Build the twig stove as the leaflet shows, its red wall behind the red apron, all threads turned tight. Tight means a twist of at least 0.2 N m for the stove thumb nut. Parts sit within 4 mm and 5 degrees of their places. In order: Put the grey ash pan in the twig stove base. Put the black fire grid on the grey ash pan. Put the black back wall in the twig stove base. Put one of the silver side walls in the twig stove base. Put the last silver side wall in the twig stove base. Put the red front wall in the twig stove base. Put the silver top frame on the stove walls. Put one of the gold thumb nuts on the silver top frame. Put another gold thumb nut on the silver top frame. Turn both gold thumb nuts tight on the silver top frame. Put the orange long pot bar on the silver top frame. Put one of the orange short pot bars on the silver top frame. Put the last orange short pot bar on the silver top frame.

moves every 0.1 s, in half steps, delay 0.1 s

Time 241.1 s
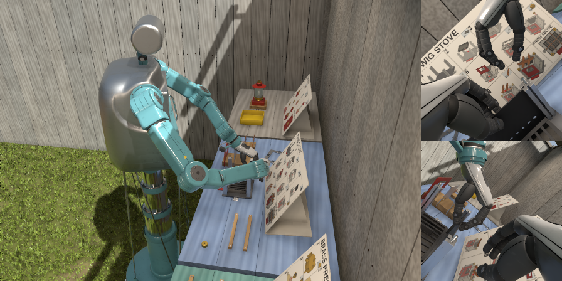C530 R547737571512594532534465588020t515529625i523565626m506564626e475685499 L535744597510599494404512524006t515463624i525442625m506442625e474679669

Li499496500
hold
hold
hold
hold
L500474500e510484510
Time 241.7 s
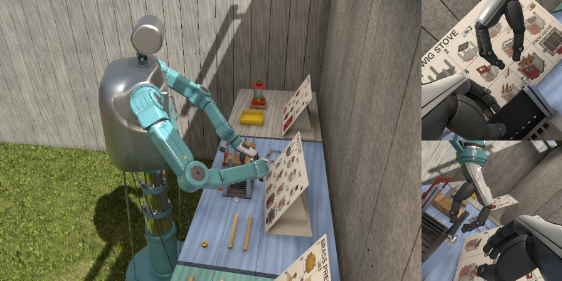C530 R547737571512594532534465588020t515529625i523565626m506564626e475685499 L535744597510599494404512524018t516470624i524437625m506437625e474679669

L499446504
L498436529500498502500
L497444556
L493464584500498502500
L491484603502498501500e477474585
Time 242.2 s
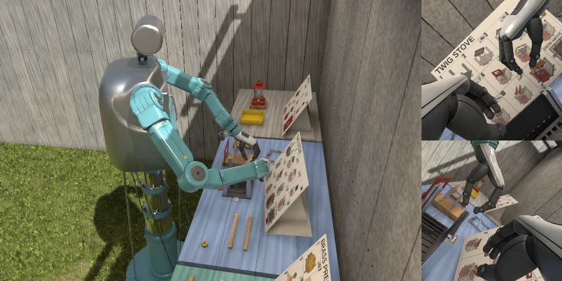C530 R547737571512594533534465587020t515529625i523565626m506564626e475685499 L534731608510599495403511523018t516470624i524437625m506437625e474672682

L493492610502498501500e469470587
L493494610502496501500e463472580
L491494611e458472575
L491496611503498503500
L492504607503498503500
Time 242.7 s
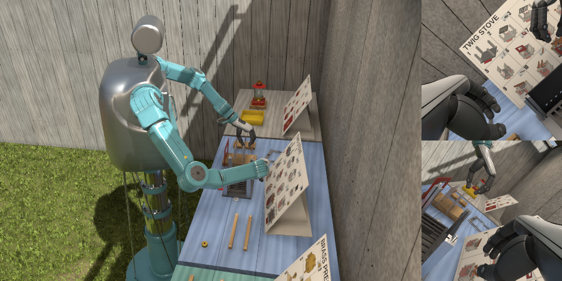C530 R547737571512594532534465587020t515529625i523565626m506564626e475685499 L532729638509600497403509521018t516470624i524437625m506437625e464664704

L493518596502496501500
L494546565
L497568530
L500566508e499526486
L500550500
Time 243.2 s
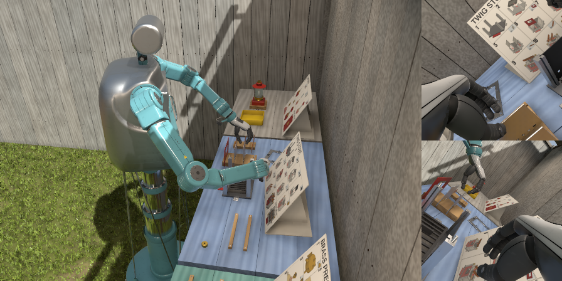C530 R546737571512594532534465588020t515529625i523565626m506564626e475685499 L531741653508600498402508519018t516470624i524437625m506437625e458667708

L500526498
hold
L500500500
hold
Lt500498500i500502500m500502500
Lt500496500i500504500m500505500
Li500504500
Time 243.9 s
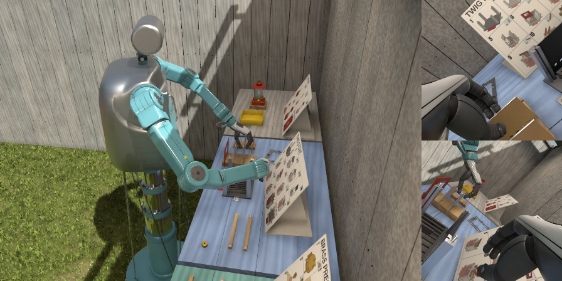C530 R547737571512594532534465588020t515529625i523565626m506564626e475685499 L531745652508600498402508519016t516469624i524438625m506438625e458668707

Lt500496500i500504500m500505500
Lt499497500i500504500m500505500
Lt499497500i500504500m500505500
Lt500497500i500505500m500505500
Lt500496500i500505500m500504500
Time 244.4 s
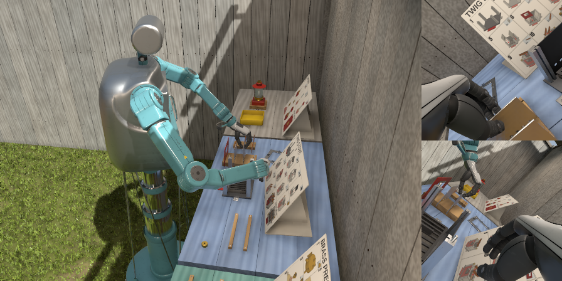C530 R547737571512594532534465588020t515529625i523565626m506564626e475685499 L531745652508600498402508519004t515464624i524444625m506446625e458668707

Lt500496500i500505500m500501500
Lt501494498i499503499m500504498
Lt503479490i497510495m499511493
Lt505466481i496516491m498518489
L500500500t505463478i496518490m497520488
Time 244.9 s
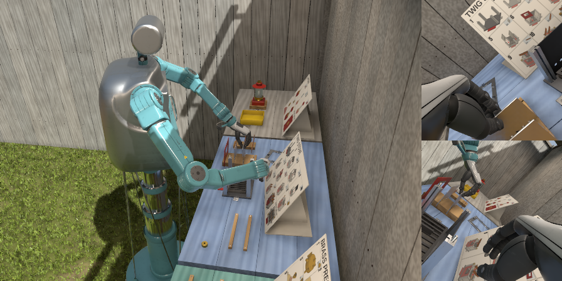C530 R547737571512594532534465588020t515529625i523565626m506564626e475685499 L531745652508600498402508519000t515460623i523448625m507448625e458668707

Li498519490
Lm498520488
hold
Li497518491
L500494500
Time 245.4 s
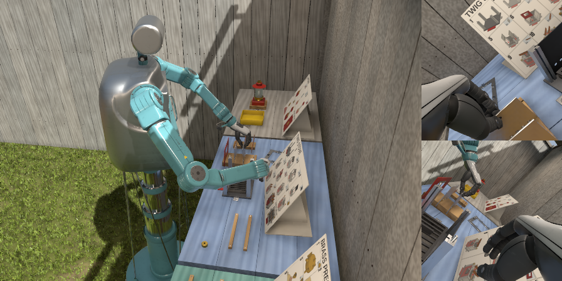C530 R547737571512594532534465588020t515529625i523565626m506564626e475685499 L531745652508600498402509519000t515459623i522449624m506449625e458668707

L500472500
L500446500
L499424496500502500500i495517491
L498416490500508502500
L496418474500518502500e515450513
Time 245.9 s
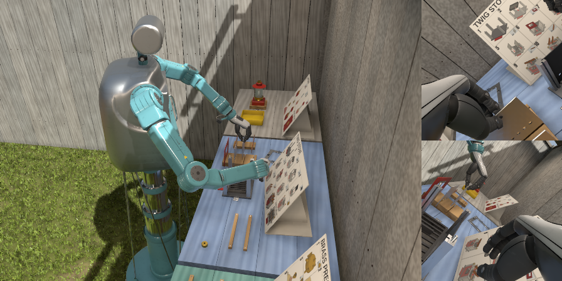C530 R547737571512594532534465588020t515529625i523565626m506564626e475685499 L531730652508600498403508521000t515459623i523449625m506449625e458661711

L494430456500526500500e520454506
L492446446500532500500
L491462443500538500500
L490472441498538500500
L490476441498538500500
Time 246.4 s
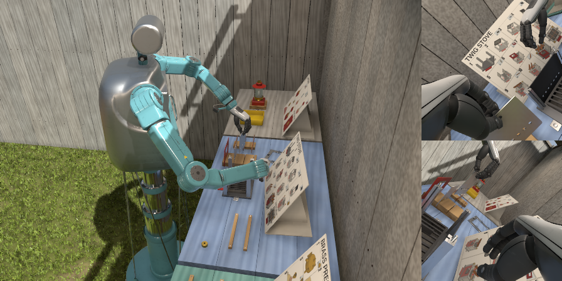C530 R547737571512594532534466588020t515529625i523565626m506564626e475685499 L528717638507600496413509549000t515459623i522448625m506449625e464653710

L490478441500538500500
L490476441500538500500
L490476441500538502500
L490476441500536500500
L490478441498536500500e536470467
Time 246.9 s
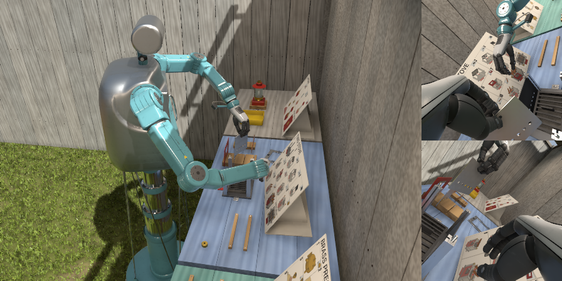C530 R547737571512594532534466588020t515529625i523565626m506564626e475685499 L525711621505600494436508576000t515459623i522448625m506449625e472646704

L490478441498538500500
L490476441500538500500
L488478441500538500500t504464479m498519487
L490476441500538500500
L490476441500538500500
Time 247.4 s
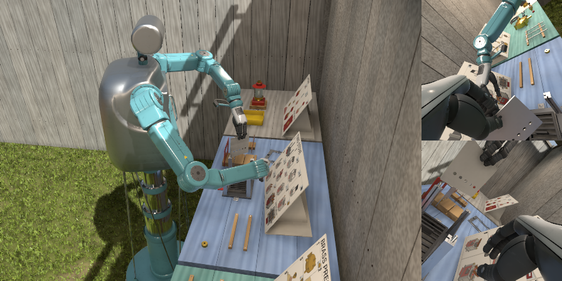C530 R547737571512594532534466588020t515529625i523565626m506564626e475685499 L522705605503600492466508594000t515459623i522448625m506449625e481642693

L490476441498538500500
L488478441498538500500
L488480441500538500500
L490484441500536500500
L491496445500534500500
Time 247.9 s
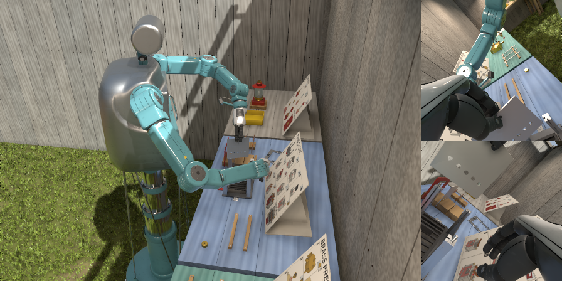C530 R547737571512594532534466588020t515529625i523565626m506564626e475685499 L519700589499600491501509600000t515459623i522448625m506449625e487645678

L493510452500530498500
L494524466500522498500
L495536479500514500500e503516469
L498542490
L499544496500502500500
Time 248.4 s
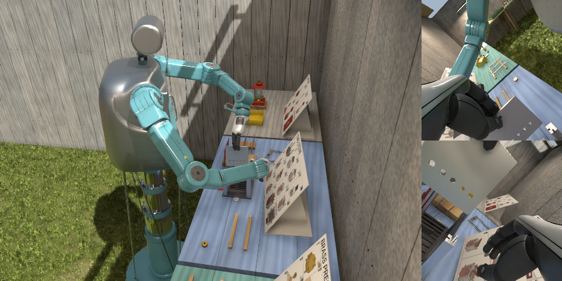C530 R547737571512594532534466588020t515529625i523565626m506564626e475685499 L518707581498600491519509598000t515459623i522448625m506449625e488650667

L500542500
L500538500t503465480
L500522500
L500508500
L500500500
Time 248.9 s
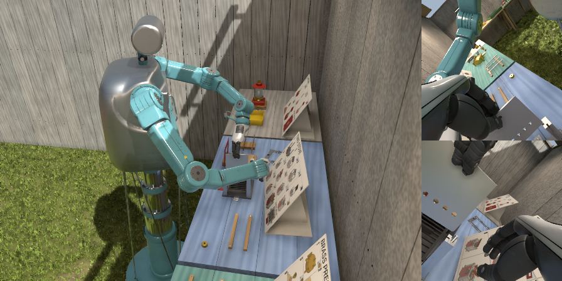C530 R547737571512594532534465588020t515529625i523565626m506564626e475685499 L518715581498600491519509598000t515459623i522448625m506449625e487655666

hold
L500498500500502500500
L502502500498506500500
L502506500494510501500
L500506500494508501500
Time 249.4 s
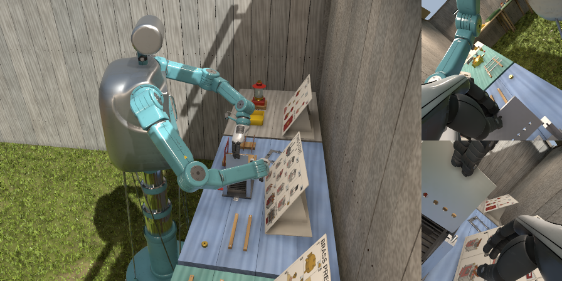C530 R547737571512594532534466588020t515529625i523565626m506564626e475685499 L518715581497599489523511597000t515459623i522448625m506449625e487657665

L500504500496506501500
L500504500
L500506500
L500508500
L500510500
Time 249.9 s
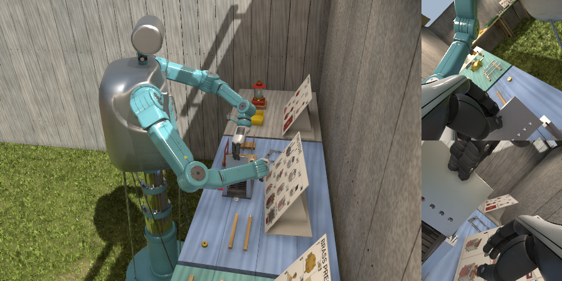C530 R547737571512594532534465588020t515529625i523565626m506564626e475685499 L518717581496599488525513596000t515459623i522448625m506450625e486659664

L500510500
L500510500
L500512500
L500508500
hold
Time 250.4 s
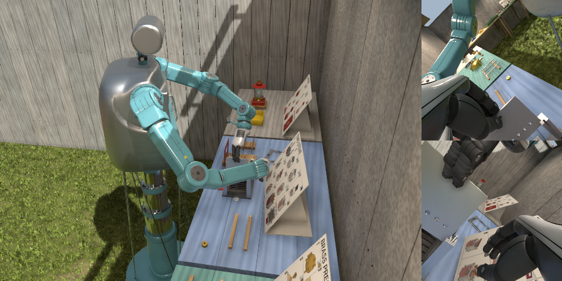C530 R547737571512594532534466588020t515529625i523565626m506564626e475685499 L518720581496599488525513596000t515459623i522448625m506449625e486660663

L500500500
hold
Lt502465479i497517491m498520486
L500508500
L500526500
L500544500
L500554500
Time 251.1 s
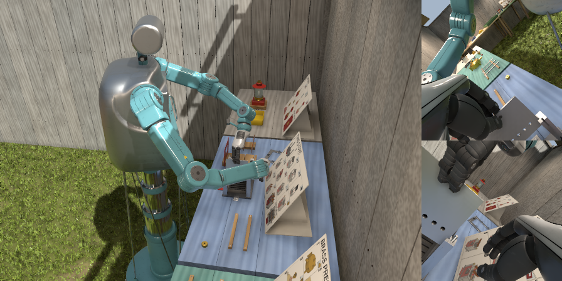C530 R547737571512594532534466588020t515529625i523565626m506564626e475685499 L518724581496599488525513596000t514459623i523448625m506450625e485663661

L500558500e488526476
L500562500e487526472
L500556500e487524472
L500544502e491520478
L500530500
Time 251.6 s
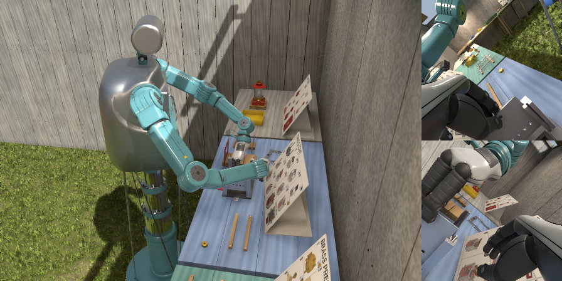C530 R547737571512594532534466588020t515529625i523565626m506564626e475685499 L518740581496599488525513596000t514459623i523448625m506450625e481670654

L500524500
L500516500t500481492i498508496m499511494
L500508500t500501500i500501500m500501500
Li500499500m501499500
Lt501501500i500499500m503498500
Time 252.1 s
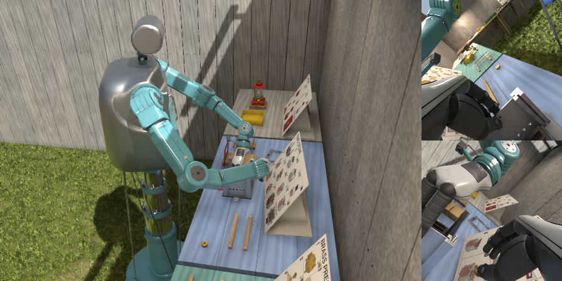C530 R546737571512594532534465588020t515529625i523565626m506564626e475685499 L518744581496599487525513596000t514461623i523447625m504449625e480672652

Lt500501500i500498500m501498500
Lt500502500i500497500m500498500
Lt500508500i500491500m500490500
Li501492500
Lt501505501m501493500
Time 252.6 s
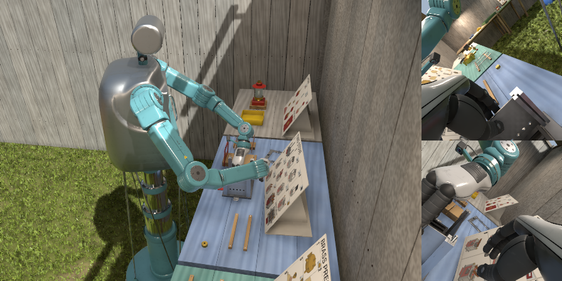C530 R547737571512594532534465588020t515529625i523565626m506564626e475685499 L518745581496599488525513596014t515468623i523439625m506439625e480672652

hold
hold
hold
L500474500
L501450504500498500500
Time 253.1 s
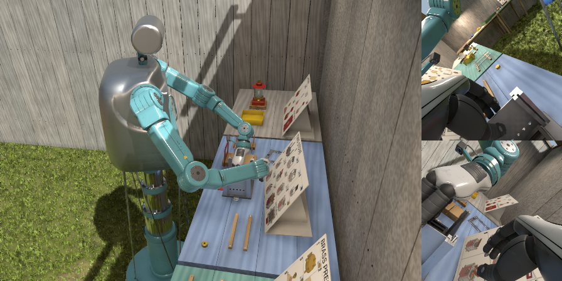C530 R547737571512594532534465588020t515529625i523565626m506564626e475685499 L518743581496599488525513596018t515470624i524437625m506437625e481671653

L503440520500488500500
L502446536500476502500e509468584
L501464549500470502500e502470588
L498484556500466502500
L499494558500464502500
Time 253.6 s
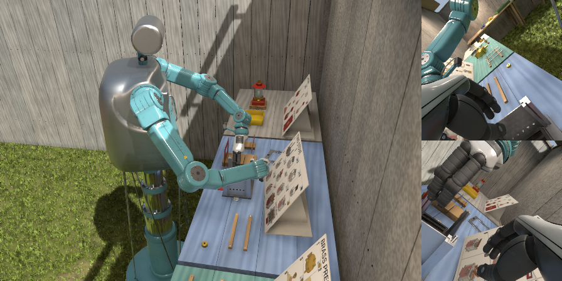C530 R547737572512594533534465587020t515529625i523565626m506564626e475685499 L519731591499599488504512599018t515470624i524437625m506437625e482664674

L499498558500464502500
L501498557500462500500
L501498557500462500500e486466557
L501496557500464502500
L498498556502464501500
